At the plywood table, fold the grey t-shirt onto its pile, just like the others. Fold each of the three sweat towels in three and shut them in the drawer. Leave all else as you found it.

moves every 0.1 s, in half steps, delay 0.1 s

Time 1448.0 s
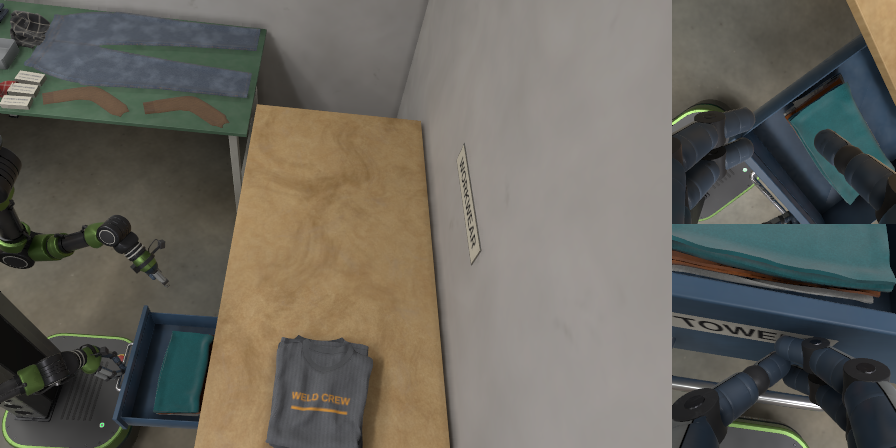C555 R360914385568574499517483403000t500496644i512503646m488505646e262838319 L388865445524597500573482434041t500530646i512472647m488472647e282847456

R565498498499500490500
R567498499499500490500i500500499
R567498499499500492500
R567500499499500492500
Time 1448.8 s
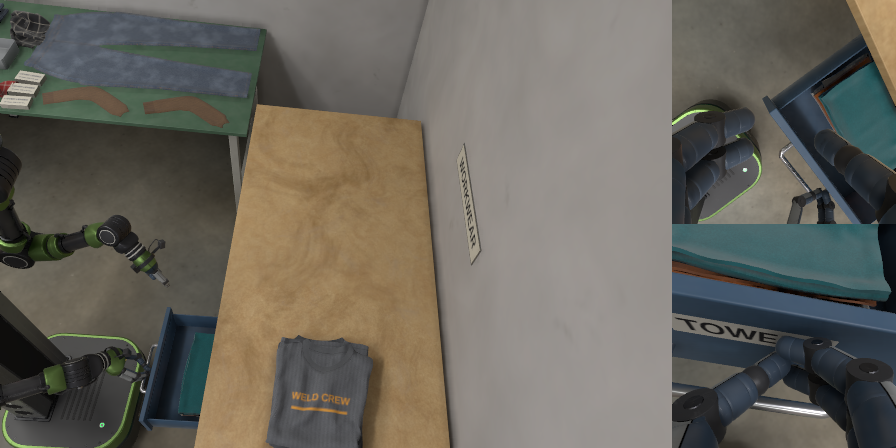C555 R380914385574567499515481403000t500496644i512503645m488505646e268844332 L388865445524597500573482434041t500530646i512472647m488472647e282847456

R567498497499500492500
R565500498499500492500
R565500498499500492500
R565500498499500492500
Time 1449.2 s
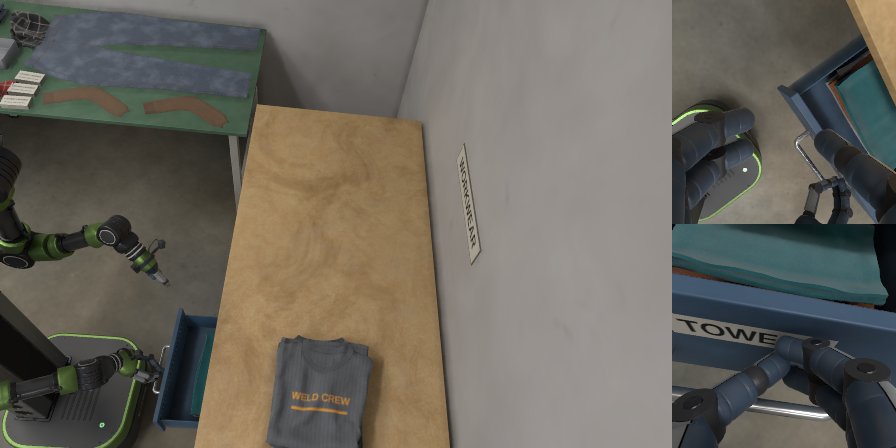C555 R391914385577563498514480403000t500495644i512503646m488505646e274846337 L388865445524597500573482434041t500530646i512472647m488472647e282847456

R565500496499500492500
R563500498499500490500
R563500498499500490500
R563500498499500490500t500501500
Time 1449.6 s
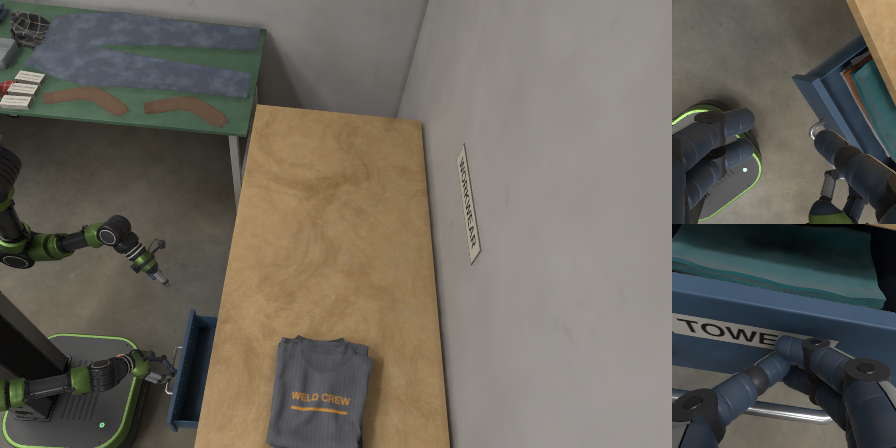C555 R401914384580560498513479403000t500495644i512503646m488505646e281848341 L388865445524597500573482434041t500530646i512472647m488472647e282847456

R563500498501500492500
R565500496501500492500
R563500498501500492500
R559500498499500492500i500501500
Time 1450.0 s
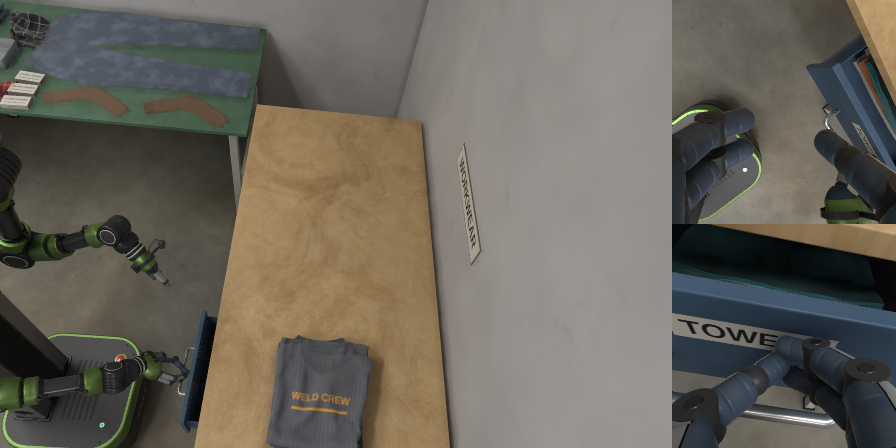C555 R411914384583556499513479403000t500495644i512503646m488505646e289848344 L388865445524597500573482434041t500530646i512472647m488472647e282847456

R553500499499500492500
R549500498
R540500499501502494500
R536500499
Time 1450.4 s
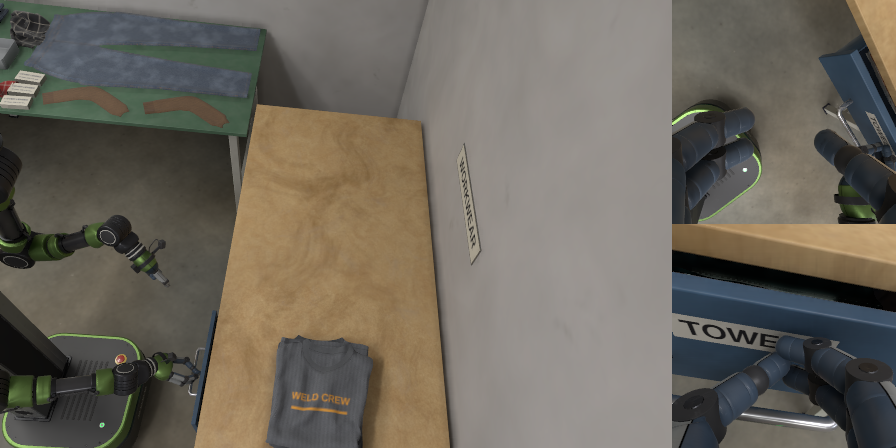C555 R420915384585552499512478403000t500495644i512503646m488505646e296849346 L388865445524597500573482434041t500530646i512472647m488472647e282847456

R529500498501500496500
R522500499
R516500498498500498500
R510500499
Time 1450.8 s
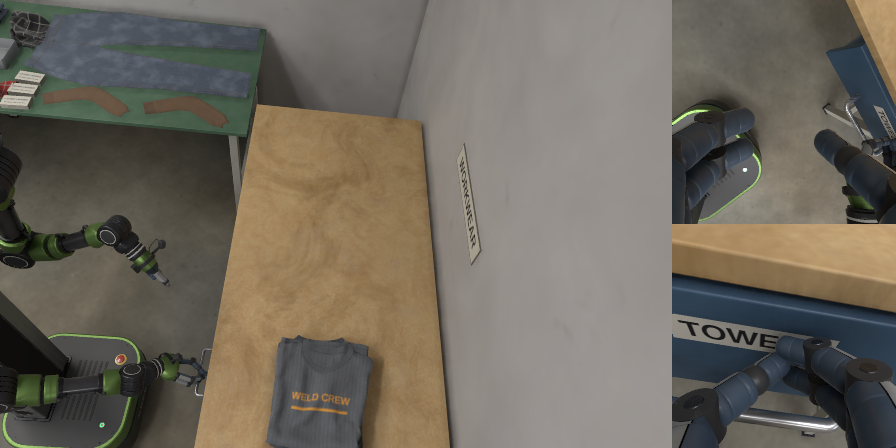C555 R425915384586551498511478403000t500495644i512503645m488505646e301849347 L388865445524597500573482434041t500530646i512472647m488472647e282847456

hold
hold
R500500500
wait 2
R504500501t500500499
R506500499
